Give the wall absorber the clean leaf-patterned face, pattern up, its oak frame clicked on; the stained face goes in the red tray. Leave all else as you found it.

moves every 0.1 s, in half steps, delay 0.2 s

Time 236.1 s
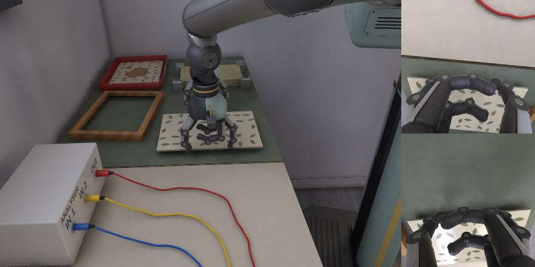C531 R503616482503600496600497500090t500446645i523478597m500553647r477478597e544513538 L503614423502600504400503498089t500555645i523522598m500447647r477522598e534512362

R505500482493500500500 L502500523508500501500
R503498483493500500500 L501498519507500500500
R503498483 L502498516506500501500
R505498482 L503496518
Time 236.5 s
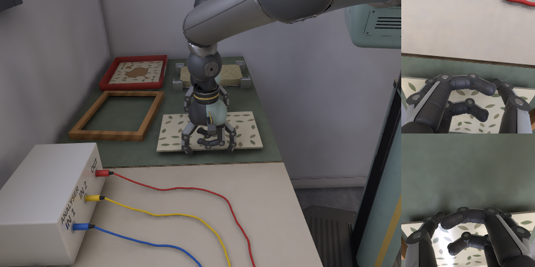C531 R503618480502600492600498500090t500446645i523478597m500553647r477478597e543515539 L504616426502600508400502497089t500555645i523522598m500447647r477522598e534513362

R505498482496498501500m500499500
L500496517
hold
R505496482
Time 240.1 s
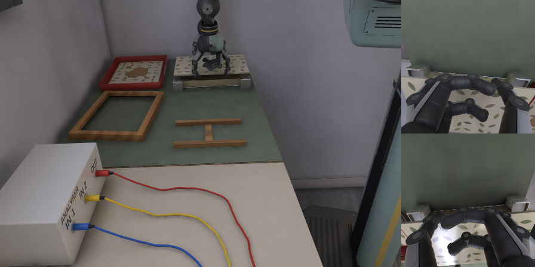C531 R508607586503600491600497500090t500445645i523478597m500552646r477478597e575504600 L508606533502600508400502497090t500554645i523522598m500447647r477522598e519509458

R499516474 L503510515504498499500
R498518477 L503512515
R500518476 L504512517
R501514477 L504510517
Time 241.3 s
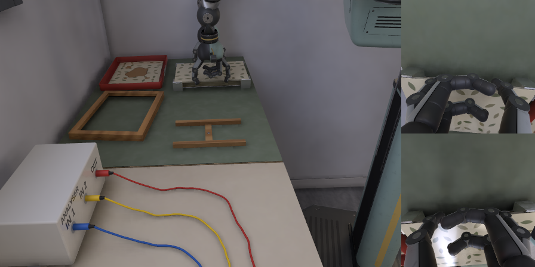C531 R508614586503600491600497500090t500445645i523478597m500553646r477478597e573508599 L508612533502600508400503497090t500554645i523522598m500447647r477522598e519514459

R501500494503498500500 L503496498497500500500
R501500504506498501500 L502496489496500501500
R501500509506498501500 L503498483496500501500
R503498508504500499500 L501498484496500501500
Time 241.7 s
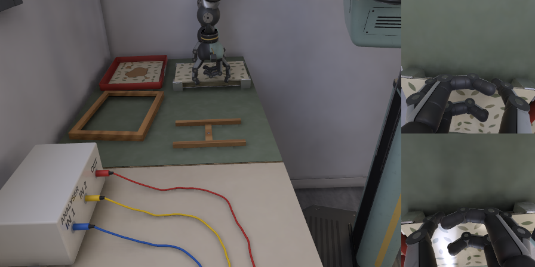C531 R508615587502600494600498501090t500445645i523478597m500553646r477478597e573508599 L508612532502600506400502497090t500554645i523522598m500447647r477522598e520513460

R502496503
hold
L502498496
hold
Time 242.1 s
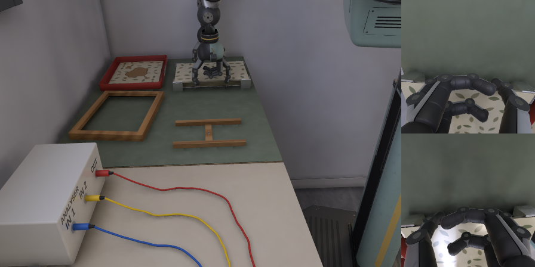C531 R508615589503600495600497501090t500445645i523478597m500553646r477478597e572508599 L508612530502600504400502497090t500554645i523522598m500447647r477522598e520513460

hold
R502490496 L502492499
R502482496 L502482499
R500470493 L499470491
R495460486500502500500 L492462479500502500500
R489462471500506500500 L478464459500506500500
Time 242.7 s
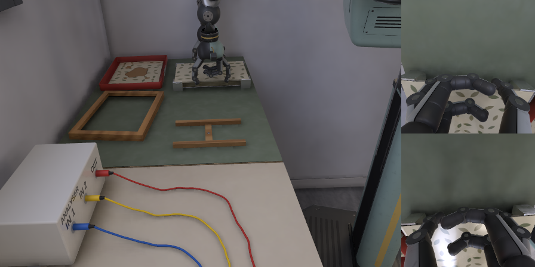C531 R508612588503600495600497501090t500445645i523478597m500553646r477478597e573506599 L508610530502600504400502497090t500554645i523522598m500447647r477522598e519511459

R482474454500508500500 L463474438500508500500
R474480442500510500500 L452482421502508499500
R472482436500510500500 L446486413502510499500
R473484434500512500500 L447486410500512500500
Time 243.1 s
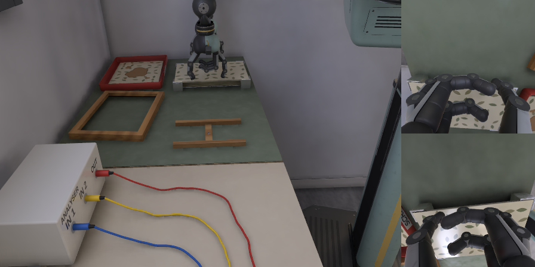C531 R504606581502600495600498497090t500445645i523478597m500553646r477478597e570504595 L502603520502600504400502501090t500554645i523522598m500447647r477522598e515506447

R473484434500512500500 L447486410500512500500
R474484432500512500500 L444484410500510500500e493484439
R473482431500512500500 L442484411500510500500e497480448
R474482432500510500500 L443486413500512500500
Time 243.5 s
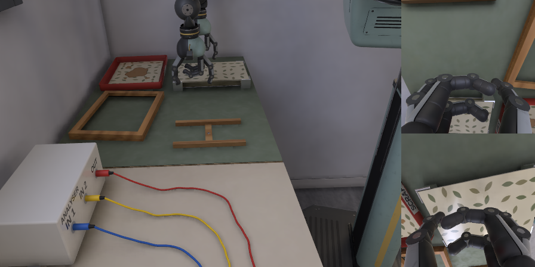C531 R497602567502600495599498488090t500445645i523478597m500553646r477478597e563503588 L489600501502600505401502510090t500554645i523522598m500447647r477522598e513503431

R474484432500510500500 L442486411500512500500
R476484431500512500500 L442484411500510500500
R476482431500512500500 L440484412500510500500
R476482431500512500500 L442486414500512500500
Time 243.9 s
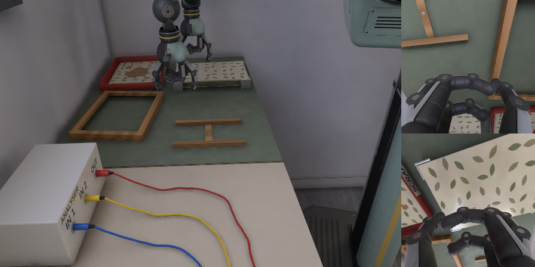C531 R491599552501600495598498479090t500445645i523478597m500553646r477478597e556503578 L476598482503600505402502518090t500554645i523522598m500447647r477522598e513499419

R478484430500512500500 L440484415500512500500
R480484433500510500500e475494437 L443484420498510501500
R479484436498510501500e477486433 L445484422498510501500
R483486448500510500500e484492446 L455486436500508500500
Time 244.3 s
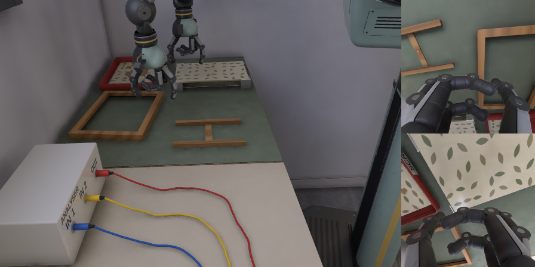C531 R485596537501600495595497470090t500445645i523478597m500553646r477478597e551503566 L462594463504600505404502527090t500554645i523522598m500447647r477522598e514498413

R492490464500506500500e487498458 L470490458501506502500
R499494481 L485494479
L497496492
R504498502
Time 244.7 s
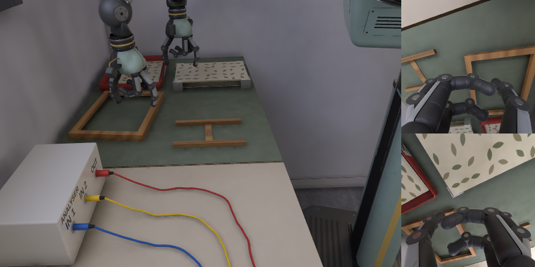C531 R481594527501600495594497465090t500445645i523478597m500553646r477478597e548501558 L453593451504600505405502532090t500554645i523522598m500447647r477522598e514498412

L504498502
hold
hold
R503498500 B501499501
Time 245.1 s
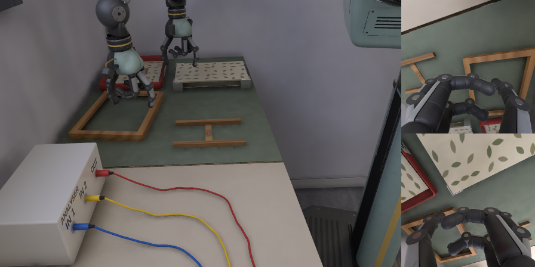C531 R481593527501600495594497465090t500445645i523478597m500553646r477478597e548501558 L452592451503600505405502532090t500554645i523522598m500447647r477522598e514498412

B506495505
B515489513
R501502504500502500500 B525481522
B534475530
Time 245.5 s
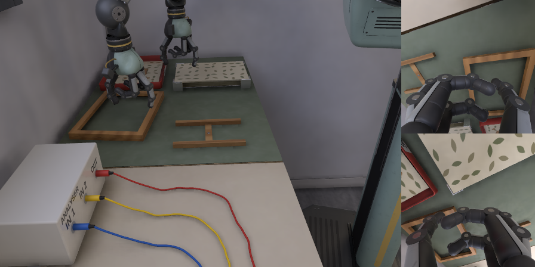C531 R480593526501600495594498466090t500445645i523478597m500553646r477478597e544501559 L452592450503600505405501531090t500554645i523522598m500447647r477522598e513498413

B540471535
B544469537
B544468538
B542469538
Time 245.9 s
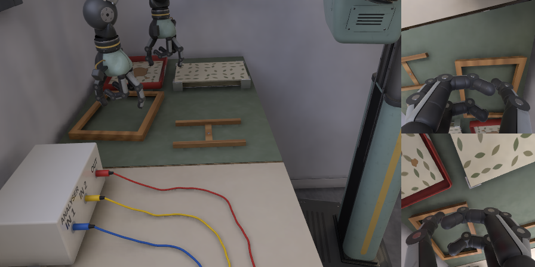C531 R462594528501600495597497475090t500445645i523478597m500553646r477478597e523501566 L442593449503600505402502522090t500554645i523522598m500447647r477522598e506498418

B538472534
B533476529
B525482522
B515489513
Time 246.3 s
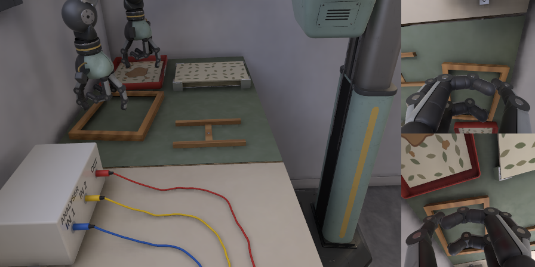C531 R444594526502600495599497485090t500445645i523478597m500553646r477478597e500501571 L432592446502600505401502511090t500554645i523522598m500447647r477522598e500497421

hold
hold
R507510502 L507510497 B500500500
R500532506 L499532498
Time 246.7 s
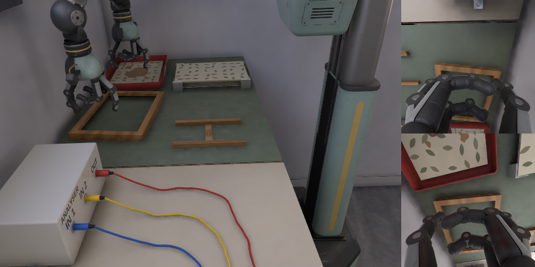C531 R438594525502600495599497489090t500445645i523478597m500553646r477478597e495500572 L428592445502600505400502508090t500554645i523522598m500447647r477522598e498497421

R492564512500500500500 L490560502e482554520
R491584516 L488580502497500499500e481566522
R496582512 L496580500
R501572508501498502500 L501570502499498503500
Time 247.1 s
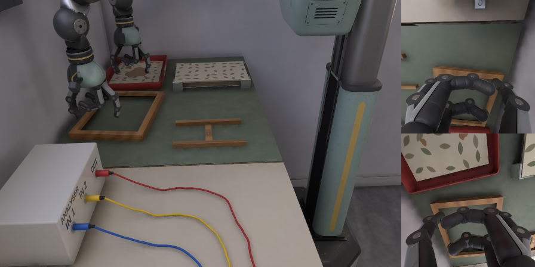C531 R437603526502600496599498489090t500445645i523478597m500553646r477478597e494508571 L428602444503600505400502508090t500554645i523522598m500447647r477522598e495507424

R504552500 L503550503
R504532494497500503500 L505532509503500501500
R501514487494500502500 L505514518504500500500
R500504483492500501500 L505504524506500500500
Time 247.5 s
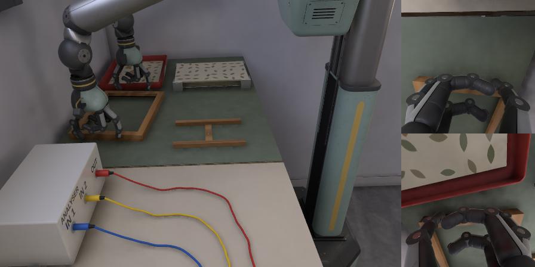C531 R436617527501600496599498490090t500445645i523478597m500553646r477478597e493516569 L427616444502600505400502507090t500554645i523522598m500447647r477522598e494514426

R500498483492500501500 L503498520506500500500
R502498482494500500500 L505498519506500500500
hold
L503498520
